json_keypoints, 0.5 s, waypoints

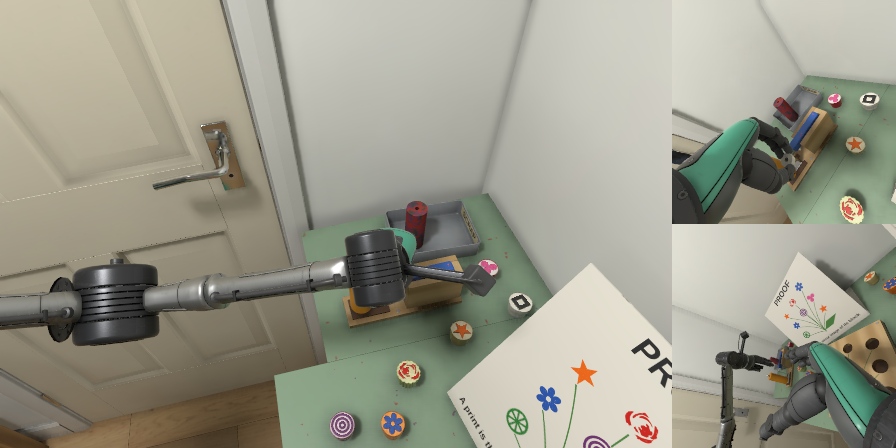R 440 -46 241, -13 99 10, 95 15 -26, 96, tips 15 -12 123, 21 106 124, 4 106 125, -13 107 122, -28 104 102. L 588 312 150, 1 1 -100, -40 -92 -1, 14, tips 16 -34 123, 24 -63 125, 6 -63 124, -10 -43 56, -22 -41 51. Base. Camera 473 -11 691, 7 65 -76, 98 -19 -7
{"right": {"points": [455.3, -164.2, 229.6, 384.8, -54.3, 256.4, 495.4, -37.1, 226.0], "thumb": [14.9, -12.0, 123.1], "index": [21.1, 105.6, 124.2], "middle": [3.9, 106.3, 125.3], "ring": [-12.6, 106.7, 121.6], "little": [-28.1, 104.4, 102.2]}, "left": {"points": [587.0, 311.2, 270.4, 581.1, 296.3, 150.2, 594.7, 328.0, 150.6], "thumb": [15.5, -33.8, 123.2], "index": [23.6, -63.1, 125.2], "middle": [6.3, -63.4, 124.5], "ring": [-10.2, -43.4, 55.5], "little": [-21.9, -41.5, 50.7]}, "base": [0.0, 0.0, 0.000]}

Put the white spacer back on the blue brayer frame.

{"right": {"points": [455.1, -164.3, 229.7, 384.7, -54.4, 256.5, 495.3, -37.3, 226.2]}, "left": {"points": [545.1, 361.8, 294.2, 541.1, 353.5, 174.1, 549.0, 371.9, 174.3], "thumb": [16.4, -42.8, 120.4], "index": [23.1, -58.6, 123.7], "middle": [6.0, -58.6, 122.7], "ring": [-10.5, -42.8, 55.7], "little": [-21.2, -41.0, 51.1]}, "base": [-0.1, -0.2, 0.000]}
